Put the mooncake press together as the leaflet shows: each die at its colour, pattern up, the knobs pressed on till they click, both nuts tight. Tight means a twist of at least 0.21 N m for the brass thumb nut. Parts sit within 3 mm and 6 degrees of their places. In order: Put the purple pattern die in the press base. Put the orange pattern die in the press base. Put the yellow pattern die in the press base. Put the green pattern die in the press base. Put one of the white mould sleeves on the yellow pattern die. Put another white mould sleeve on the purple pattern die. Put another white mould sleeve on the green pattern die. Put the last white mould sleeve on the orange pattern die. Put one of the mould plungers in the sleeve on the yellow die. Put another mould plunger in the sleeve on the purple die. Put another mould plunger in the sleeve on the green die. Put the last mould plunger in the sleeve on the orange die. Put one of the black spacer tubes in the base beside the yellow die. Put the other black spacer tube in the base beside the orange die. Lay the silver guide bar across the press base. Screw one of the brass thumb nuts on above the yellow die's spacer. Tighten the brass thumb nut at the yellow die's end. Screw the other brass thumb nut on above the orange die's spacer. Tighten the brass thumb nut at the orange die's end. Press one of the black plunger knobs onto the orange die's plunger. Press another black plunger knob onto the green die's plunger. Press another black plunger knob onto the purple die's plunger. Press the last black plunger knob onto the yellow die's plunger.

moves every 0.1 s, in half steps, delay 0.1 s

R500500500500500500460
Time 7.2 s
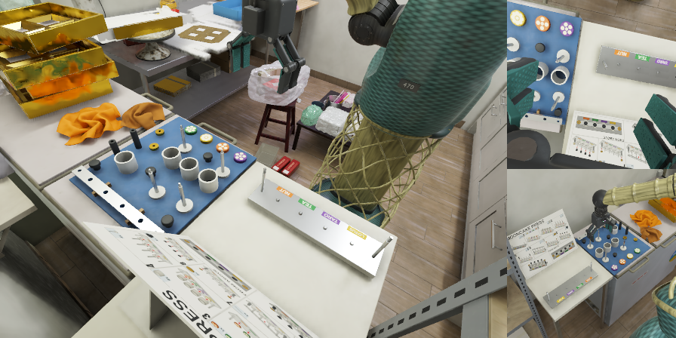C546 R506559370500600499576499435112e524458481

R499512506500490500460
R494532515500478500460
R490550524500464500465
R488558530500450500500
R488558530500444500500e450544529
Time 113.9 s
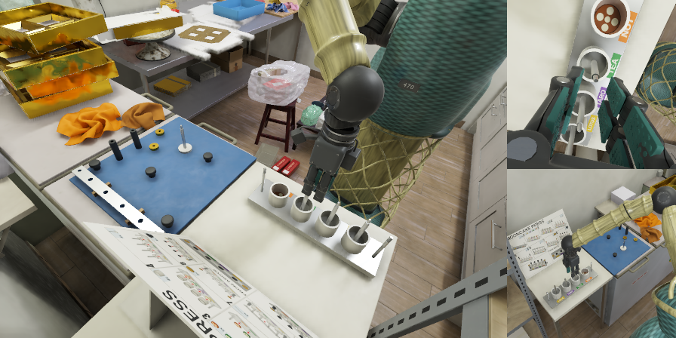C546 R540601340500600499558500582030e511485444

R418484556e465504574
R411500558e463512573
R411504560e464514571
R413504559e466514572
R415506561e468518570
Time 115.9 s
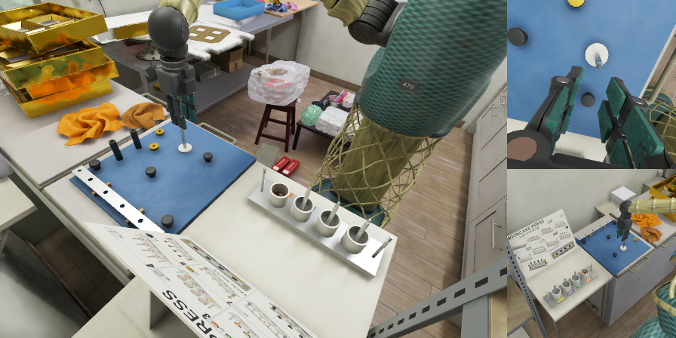C546 R452607400501600499558500582030e487507507

hold
hold
hold
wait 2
R502498499
hold
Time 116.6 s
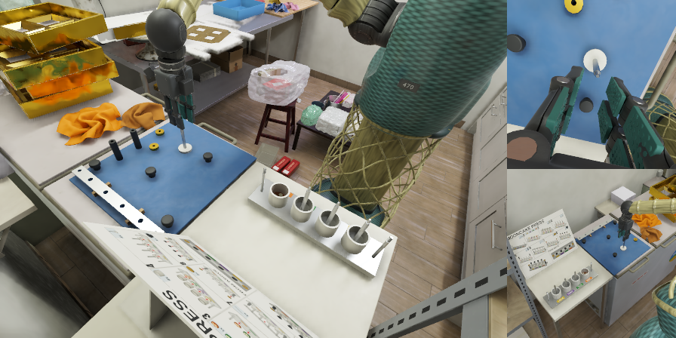C546 R452607400500600500558500582030e487507507

hold
hold
R504520501500500500496
R503544503
R501560502
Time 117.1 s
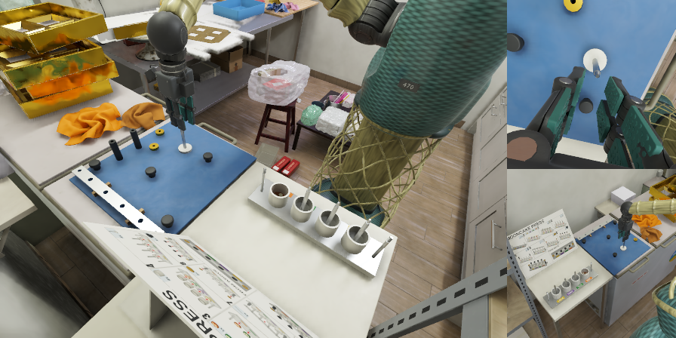C546 R452611400500600500558500582026e487508506

R500560500e489524487
R502550500e490522491
R502532500
R502514500
hold
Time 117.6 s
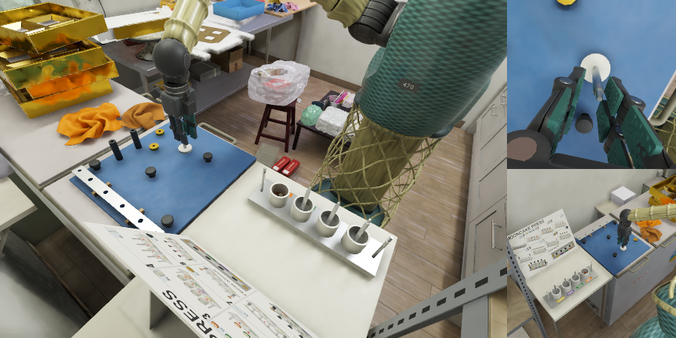C546 R452623400500600500558500582026e485512503

hold
hold
R502498499500500500474
R502498499
hold
hold
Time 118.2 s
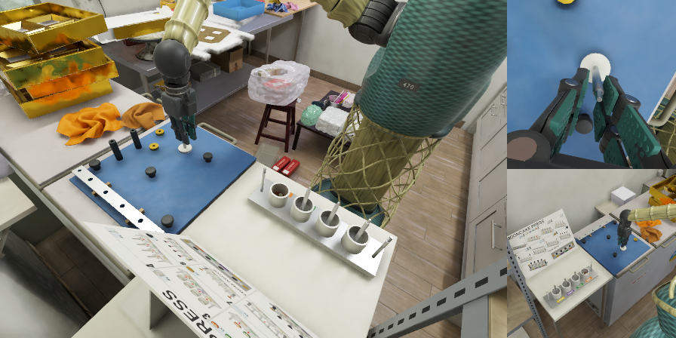C546 R452622400500600500558500582009e485512503

hold
hold
R502488499
R505466497
R519446488
R542434471e512468493
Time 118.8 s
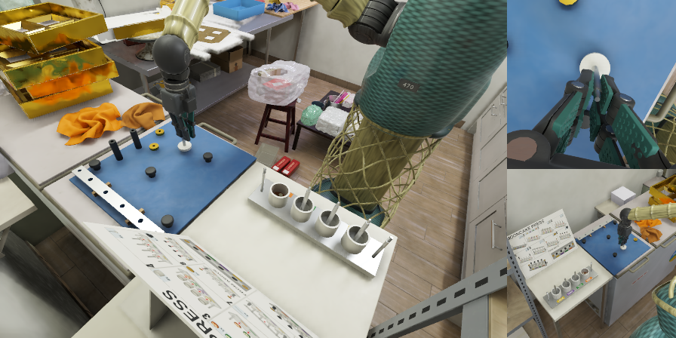C546 R453616399500600499558500582009e486509504

R564438456e514466479
R577448447e515464467
R582458444e515464458
R584460443e515464454
R584464443e518466453
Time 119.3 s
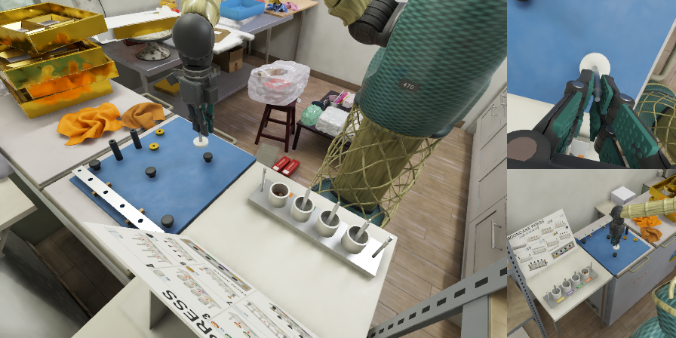C546 R473603386500600500558500582009e490499496

R584464445e518468451
R584464443e519468449
R584462443500500500500e521466448
R584464443e524468446
R584464443e526468445
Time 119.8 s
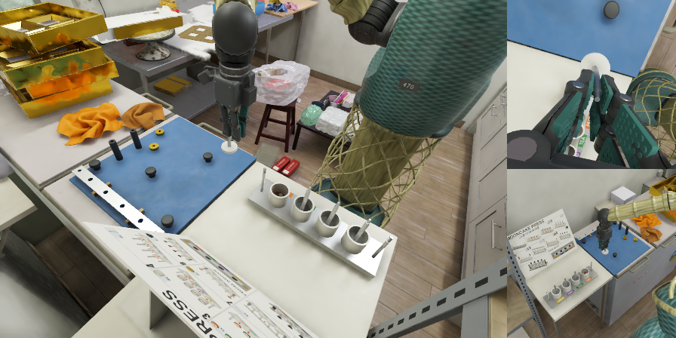C546 R496594371500600500558500582009e496490482

R584468443e527472443
R584476443e528474439
R587488441e529480433
R587502441e530484429
R574528450e522498429
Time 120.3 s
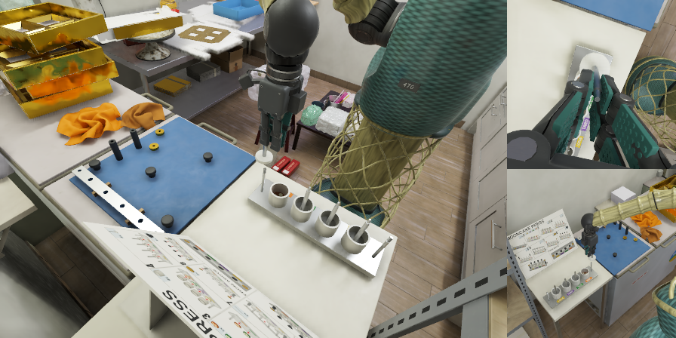C546 R519589355500600500558500582009e504483464

R552564466e510516436
R530582481e499528448
R512574493e494528466
R502548499e494518482
R501520502e496510493
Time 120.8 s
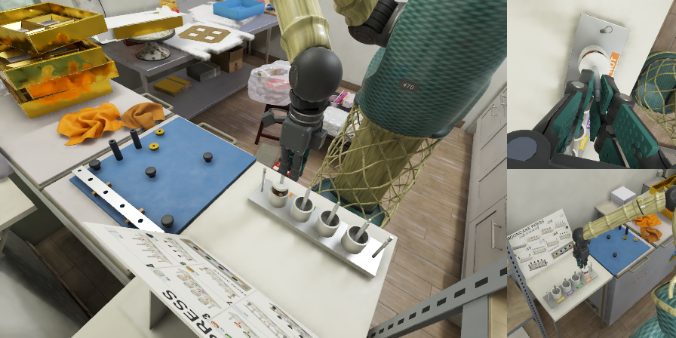C546 R527606350500600500558500582009e505488452

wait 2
R500500500
R500500500
hold
R500500502
hold
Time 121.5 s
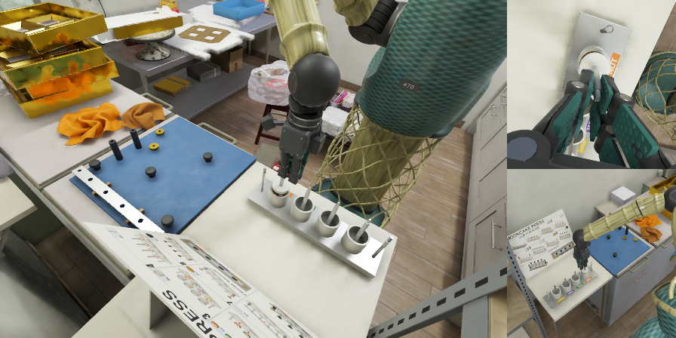C546 R527606350500600500558500582009e504489452

hold
hold
R503502497
R503506495
R503512497
R502514499
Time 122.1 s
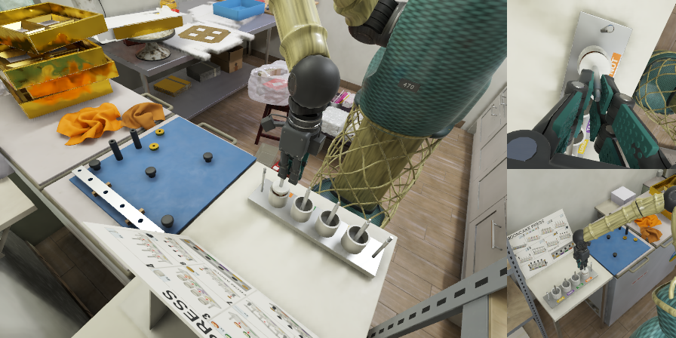C546 R527607349500600500558500582009e505489450

R502510500
hold
hold
hold
R500516500
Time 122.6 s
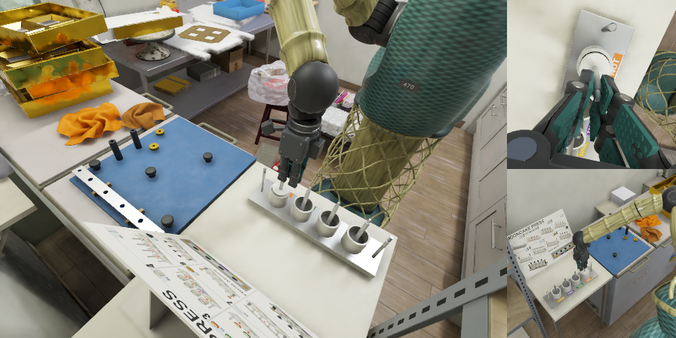C546 R527609350500600500558500582009e504490450

R500532500
R500538500
R500532500
R502518500
hold
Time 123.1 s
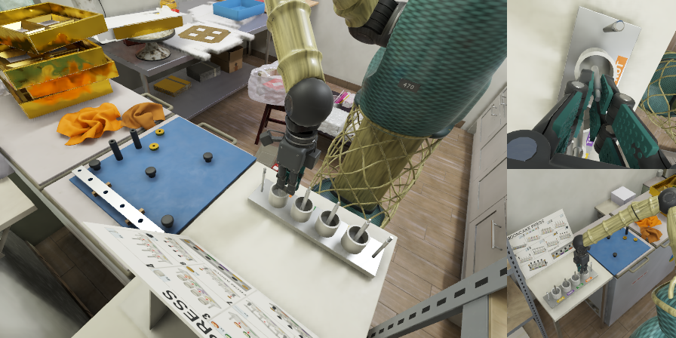C546 R527617349500600500558500582009e504492446

hold
R500502500500500500521
hold
hold
hold
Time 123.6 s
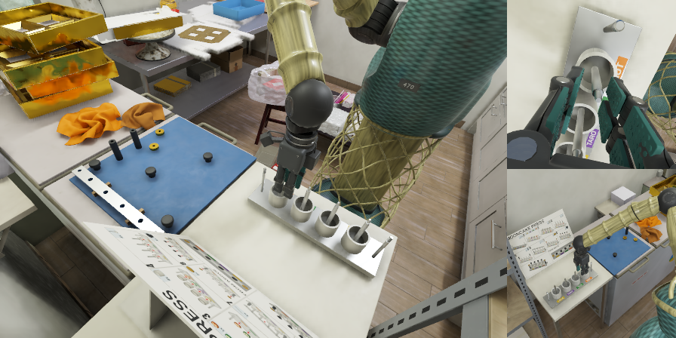C546 R527617350500600500558500582030e504492446

R502496500
R502478500e497496512
R500454500e499488522
R496422501e504474532
R488406505
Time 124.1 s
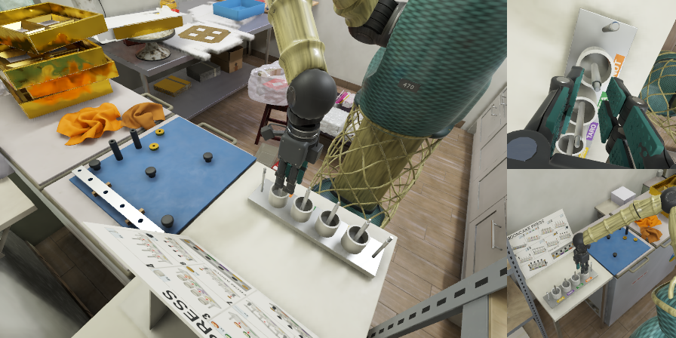C546 R527608350500600500558500582030e504489451

R458428520
R421464536
R400494545e465522566
R396506546e464530563
R398512547e468530556
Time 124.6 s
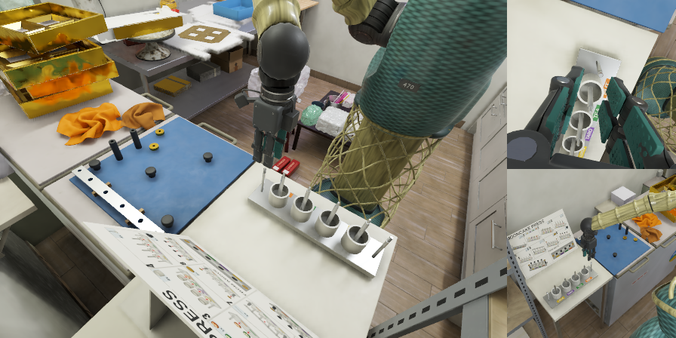C546 R506599359500600499558500582030e499490467

R402512546e472526553
R400512545e475526551
R398512547e476528548
R398512547e478528546
R400512545e481530543
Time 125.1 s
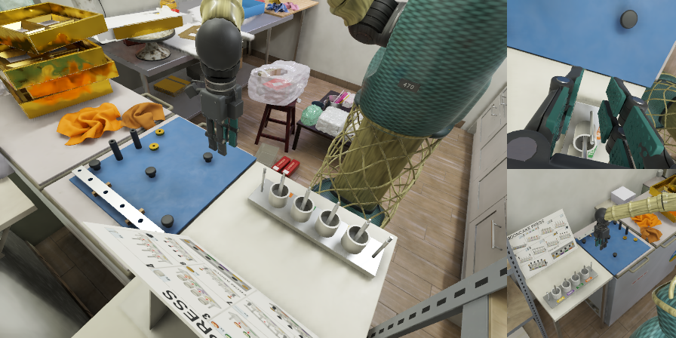C546 R479602371500600499558500582030e492497481

R400512545e483530537
R400512545e483528535
R400512545e484528531
R400512545e485530527
R398512545
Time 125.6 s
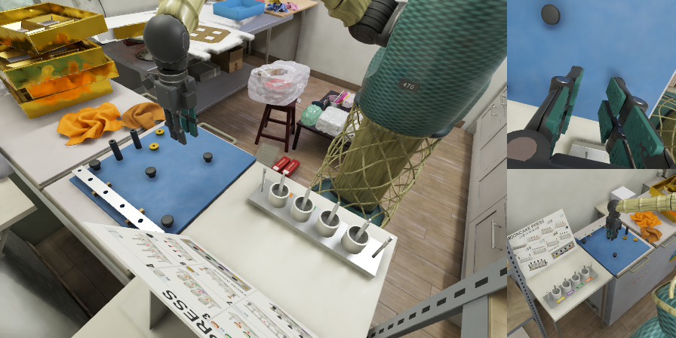C546 R451605384500600500558500582030e487506491

R400512545
R400512545
R400512545e487534511
R400516545e486540507
R404522544500500500500
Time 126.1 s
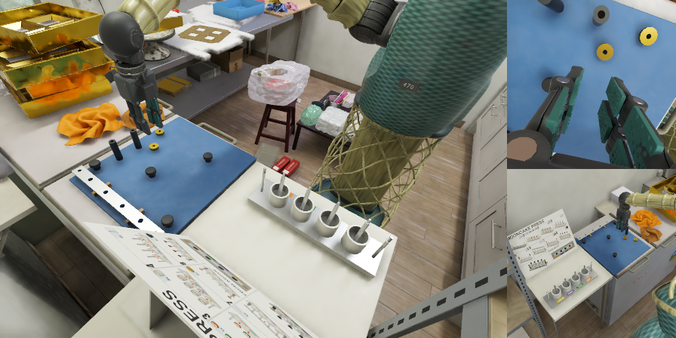C546 R424609396500600500558500582030e483515494

R421526534
R445526523
R472514512
R493504502
hold
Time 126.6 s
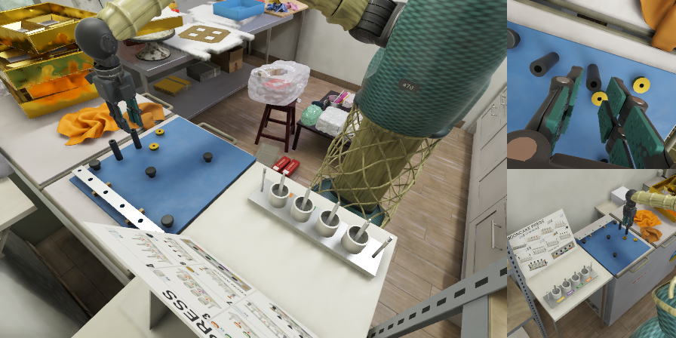C546 R411614403501600500558500582030e482520492

hold
hold
hold
R502496499
hold
hold
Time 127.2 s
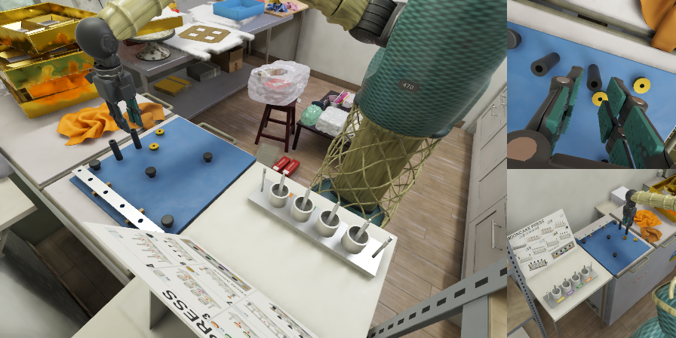C546 R411614402500600500558500582030e482520492

R502498499
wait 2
R501520502500500500506
R500542506
R500548506
R501538502e494520500
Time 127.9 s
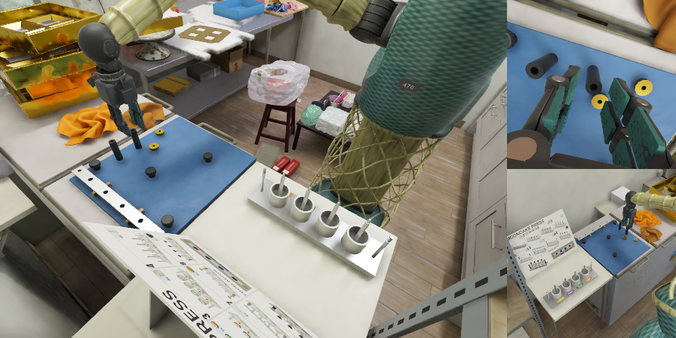C546 R411620403500600500558500582036e481523492

R502520500
R502506499
hold
hold
R502498500500500500464
